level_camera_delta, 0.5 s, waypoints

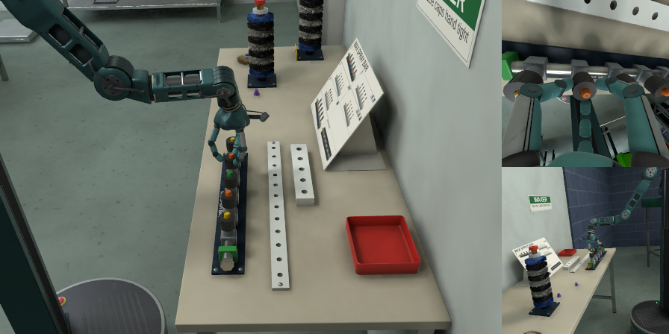R -84 783 1154, -8 98 -20, -37 -22 -90, 39, tips 0 -30 152, 23 14 153, -23 14 152. Base. Camera 895, -2 58 81, 100 3 0

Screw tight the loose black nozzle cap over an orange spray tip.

R501500500501367500498t500501500i499500500m501500500 B500500500
